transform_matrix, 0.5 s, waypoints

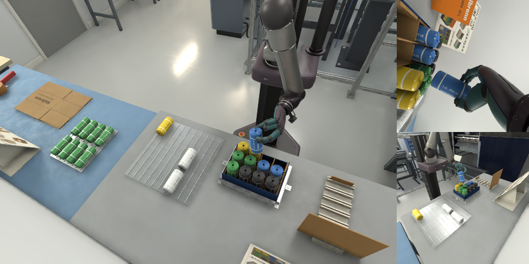R 496 10 212, 57 -78 -26, 82 53 20, 41, tips 15 19 124, 23 75 125, 6 75 125, -10 42 56, -22 42 51. Base. Camera 1073 85 955, -55 -31 -78, -37 92 -11
matrix: 0.020 0.823 0.568 0.496 0.330 0.531 -0.781 0.010 -0.944 0.203 -0.261 0.212; gripper: 0.041; thumb: 0.015 0.019 0.124; index: 0.023 0.075 0.125; middle: 0.006 0.075 0.125; ring: -0.010 0.042 0.056; little: -0.022 0.042 0.051
base: 0.000 0.000 0.000

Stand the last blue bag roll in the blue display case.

matrix: -0.133 0.721 0.680 0.492 0.152 0.692 -0.705 0.068 -0.979 0.010 -0.202 0.203; gripper: 0.027; thumb: 0.018 0.053 0.114; index: 0.022 0.057 0.121; middle: 0.006 0.058 0.120
base: 0.000 0.000 0.001
